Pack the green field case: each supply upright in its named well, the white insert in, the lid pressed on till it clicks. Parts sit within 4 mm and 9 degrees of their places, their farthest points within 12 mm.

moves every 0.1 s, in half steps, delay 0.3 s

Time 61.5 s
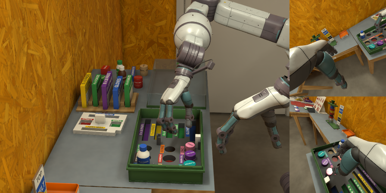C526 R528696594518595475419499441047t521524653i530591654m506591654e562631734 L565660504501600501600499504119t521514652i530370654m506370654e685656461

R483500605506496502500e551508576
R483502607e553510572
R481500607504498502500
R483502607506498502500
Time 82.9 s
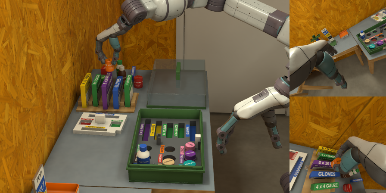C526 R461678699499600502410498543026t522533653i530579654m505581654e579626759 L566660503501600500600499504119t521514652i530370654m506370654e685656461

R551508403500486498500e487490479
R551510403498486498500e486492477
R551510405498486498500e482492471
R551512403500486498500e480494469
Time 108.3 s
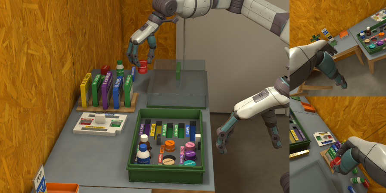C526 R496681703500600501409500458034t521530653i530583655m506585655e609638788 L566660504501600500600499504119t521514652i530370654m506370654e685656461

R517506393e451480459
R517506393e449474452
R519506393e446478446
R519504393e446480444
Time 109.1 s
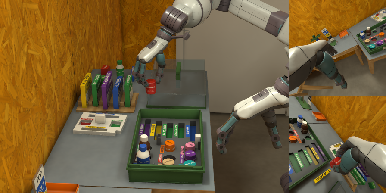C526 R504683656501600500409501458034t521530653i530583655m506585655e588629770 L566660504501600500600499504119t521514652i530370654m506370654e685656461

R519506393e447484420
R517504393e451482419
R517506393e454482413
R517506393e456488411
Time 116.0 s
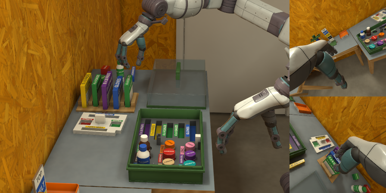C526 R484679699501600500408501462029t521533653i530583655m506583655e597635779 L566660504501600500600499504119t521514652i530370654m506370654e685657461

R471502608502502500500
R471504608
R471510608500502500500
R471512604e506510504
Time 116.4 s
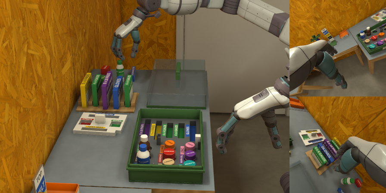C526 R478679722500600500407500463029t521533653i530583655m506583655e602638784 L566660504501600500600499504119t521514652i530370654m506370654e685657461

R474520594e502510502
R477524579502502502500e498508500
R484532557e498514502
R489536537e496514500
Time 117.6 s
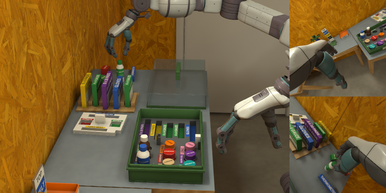C526 R468690756500600500407500464029t521533653i530583655m506583655e603645786 L566660504501600500600499504119t521514652i530370654m506370654e685657461

R500528498
R500538500
R500538500t500502500i500497500m500498500
R502532500t500505500i500494500m500495500
R500520500i500493500m500495500
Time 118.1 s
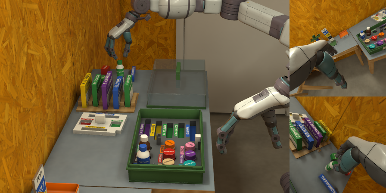C526 R468693756500600500407500464029t521533653i530583655m506583655e603646786 L566660503501600500600499504119t521514652i530370654m506370654e685657461

R500510500t500505500i500493500m500495500
Rt500504500i500493500m500495500
Rt500504500i500493500m500495500
Rt500501499i500497499m500499499
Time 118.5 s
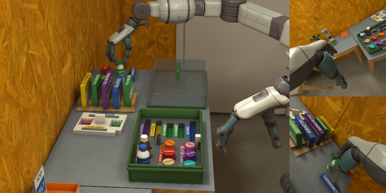C526 R468699756500600500407500464023t521536653i530579655m506580655e603648786 L565660504501600500600499504119t521514652i530370654m506370654e685657461

Rt500507498i500496498m500499499
Rt501513496i500494497m500498498
Rt501513496i499493497m501497498
Rt501510498i499494498m501497499
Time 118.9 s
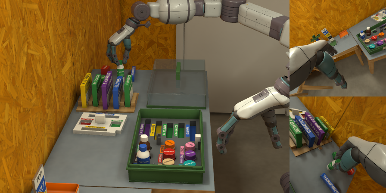C526 R468700756500600500407500464015t521538654i530572656m505575655e603648786 L566660503501600500600499504119t521514652i530370654m506370654e685657461

R500496500t501508498
R500490500m500496499
R500480500
R500472500e498484498
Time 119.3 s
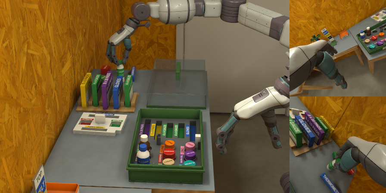C526 R468700756500600500407500464013t522540653i530572654m506576654e603648786 L566660504501600500600499504119t521514652i530370654m506370654e685657461

R500474500
R500480500t501510497i500493498
Rt501512497i500492497m501495498
Rt501513496
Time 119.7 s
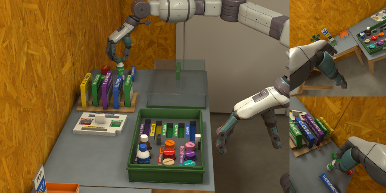C526 R468697756500600500407500464014t522540653i530572655m505576655e603647786 L565660504501600500600499504119t521514652i530370654m506370654e685656461

Ri499492497
hold
R500496500
R500488500
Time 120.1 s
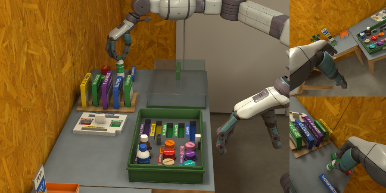C526 R468694756500600500407500464013t522540653i530572654m506576654e603646786 L566660504501600500600499504119t521514652i530370654m506370654e685656461

R500476498
R502458494
R503438484
R507422462e495468492
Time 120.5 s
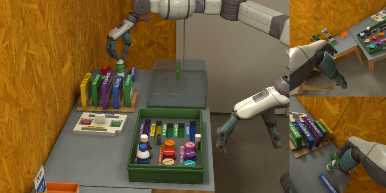C526 R468693756500600500407500464013t522541653i530572654m506576654e603646786 L566660504501600500600499504119t521514652i530370654m506370654e685656461

R512418439e497464492 Le498500502
R516432417e497472492
R517446403e493472489
R519468395500498500500e493478489
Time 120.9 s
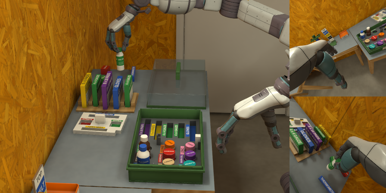C526 R469681753500600500407500464013t522541653i530572654m506576654e603642785 L566660504501600500600499504119t521514652i530370654m506370654e685657461

R519478391e487482487
R521486391e483486485
R521488391500498500500e481484483
R522492389e477482478
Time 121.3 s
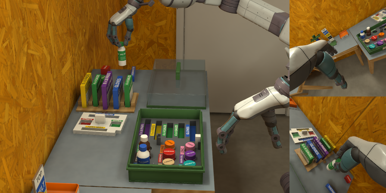C526 R472669733499600501407499464013t522541653i530572654m506576654e601636783 L566660504501600500600499504119t521514652i530370654m506370654e685656461

R520492387498498500500e474478474
R520494389498498500500e472480472
R522494389e468480468
R522500389500498500500e468480466
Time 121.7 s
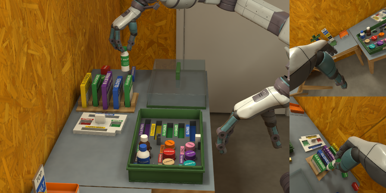C526 R477667709499600501407499463013t522541653i530572654m506576654e597632779 L566660504501600500600499504119t521514652i530370654m506370654e685656461

R521500391e466482464
R520502389498498500500e463480457
R520504389e461480453
R522506389500498500500e461482451
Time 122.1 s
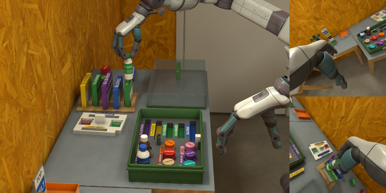C526 R482666685499600501408499462013t522541653i530572654m506576654e591628772 L566660504501600500600499504119t521514652i530370654m506370654e685656461

R521506391e461480447
R521508391500498502500e462478443
R522510389e460482439
R522514389e458486435
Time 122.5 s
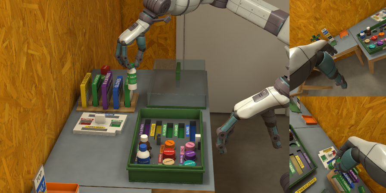C526 R486667661499600500408499461013t522541653i530572654m506576654e583623762 L566660504501600500600499504119t521514652i530370654m506370654e685656461

R519516391498498500500e459486429
R519516391
R519520393500498500500
R521524393500498502500e463492421
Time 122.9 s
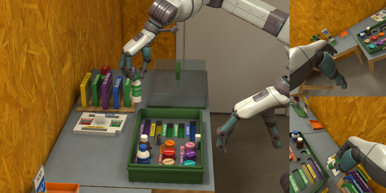C526 R491670638498600501408499460013t522541653i530572654m506576654e574619749 L566660504501600500600499504119t521514652i530370654m506370654e685656461

R521532395e467492422
R518538407m500494498
R515544423500498500500
R510546445
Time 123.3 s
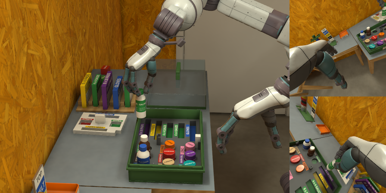C526 R496674614498600500409499459013t522541653i530572654m506576654e566617733 L565660504501600500600499504119t521514652i530370654m506370654e685656461

R506546464e484518469
R505540482e491512483
R503530492
R502520498
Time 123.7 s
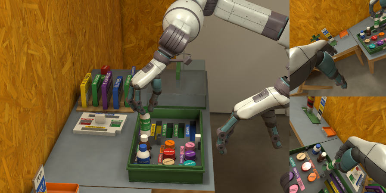C526 R499683597498600501409499458013t522541653i530572654m505576655e560620719 L566660503501600500600499504119t521514652i530370654m506370654e685656461

R500512500
R500506500
hold
hold
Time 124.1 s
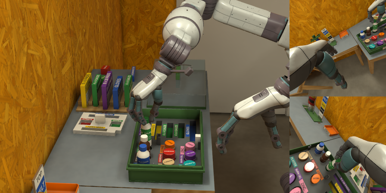C526 R500690594498600500409498458013t522541653i530572654m505576655e558622717 L566660504501600500600499504119t521514652i530370654m506370654e685656461

hold
R500506498502500502500
R502512498
R502514498502500502500
R500512500
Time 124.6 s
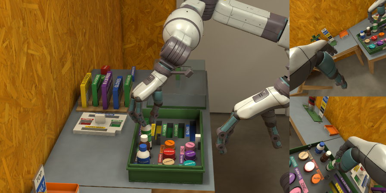C526 R500691594498600500409498458013t522541653i530572654m505576655e558623717 L566660503501600500600499504119t521514652i530370654m506370654e685656461

R500512500
R500514500
R500516500e498504498
R500518500t501509498i500495499m500495498e498504498
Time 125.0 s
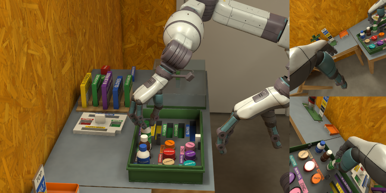C526 R500694594496600502409497458013t522541653i530572654m505576655e557624716 L566660503501600500600499504119t521514652i530370654m506370654e685656461

R500516500t500503499i500498499m500498499e498504498
R500516500t500499500i500500499m500501500
Ri500501500
Rt500499500m500501500
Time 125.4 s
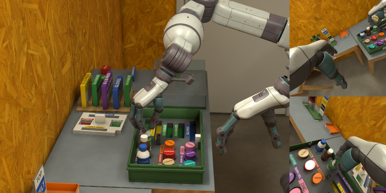C526 R500697594496600501409497458013t522540653i530572654m505576655e557625716 L565660504501600500600499504119t521514652i530370654m506370654e685656461

Ri500501500m500501500
Rt500497500i500503500m500503500
Rt500493500i500509500m501507500
Ri500511500
Rt500497500i500507500m500503500
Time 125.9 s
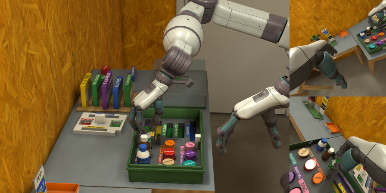C526 R500699594496600501409497458016t522539653i530574655m505578655e557626716 L566660504501600500600499504119t521514652i530370654m506370654e685656461

R502498502i500502500
R500488502500498500500m500499500
R497476508t500498500i500502500m500502500
R493462522500494500500t500494500i500506500m500505500
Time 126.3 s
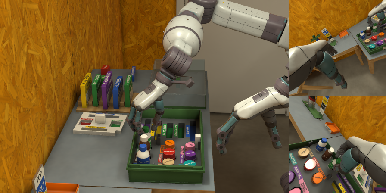C526 R500699594496600501409497458030t521532653i530583654m506584655e557626716 L566660504501600500600499504119t521514652i530370654m506370654e685656461

R489454541502488500500t500491500i500509500m500509500
R481454569502480500500t500489500i500510500m500511500e526488564
R474462588502474500500t500489500i500511500m500511500e533494580
R471472600504472502500t500488500i500511500m500511500
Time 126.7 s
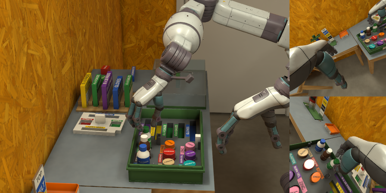C526 R499695596496600502410497456034t521531653i530585654m506586655e558625718 L566660503501600500600499504119t521514652i530370654m506370654e685656461

R471480602504472502500t500488500i500511500m500511500
R471488602504470500500t500488500i500511500m500511500e531528576
R469492602504470500500t500489500i500511500m500511500e531524568
R469494600504470502500t500489500i500511500m500511500e530528562
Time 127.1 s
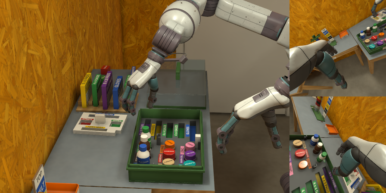C526 R494686614494600503420497441060t521518653i530599655m505599655e564624734 L566660504501600500600499504119t521514652i530370654m506370654e685656461

R471496602504472502500t500489500i500511500m500511500e528536558
R471500602504472502500t500488500i500511500m500511500e527538552
R471502604504470502500t500489500i500511500m500511500e525536546
R471506602504470502500t500490499m500511500e522532538
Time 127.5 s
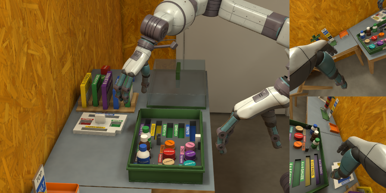C526 R487684636492600505435498424088t521504653i530613655m505613655e571630750 L566660503501600501600499504119t521514652i530370654m506370654e685656461

R469506602502470502500i500506499e516532529
R471510602502470502500e516534527
R471512602504470502500e513532521
R471516602504472502500e509528515
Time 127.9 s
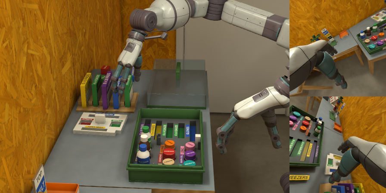C526 R481684658489599505453499412117t521489653i530627654m505627655e576637760 L565660504501600500600499504119t521514652i530370654m506370654e685656461

R471518600504472502500e503528508
R474518590504474504500e502520504
R479526575502478502500e498518500
R482524557502484502500
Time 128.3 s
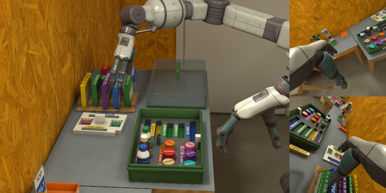C526 R475687680486599503474499404119t521486652i530629654m505630655e579645765 L566660504501600500600499504119t521514652i530370654m506370654e685657461

R487528539502488502500
R493522520
R497520508
R500512500502500500500
